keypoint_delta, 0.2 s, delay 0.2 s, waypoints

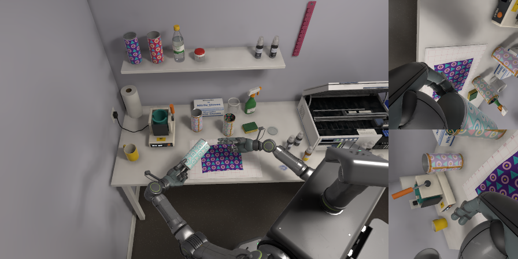R 135 1212 860, -95 -25 -19, -32 73 61, 108, tips 18 -7 148, 28 118 149, 8 119 149, -12 48 78, -26 47 71. L -86 1211 724, 69 -23 68, -9 -97 -24, 62, tips 18 -20 148, 29 -98 149, 7 -102 149, -12 -51 67, -26 -49 60. Camera 1446, -3 79 62, 100 3 0

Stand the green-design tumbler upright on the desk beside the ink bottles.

R474509471506494504501488494t500499500i500500499m500500499r500500500l500500500 L500500500501512503499485497t504454486i498525496m499526494r500500500l501502501
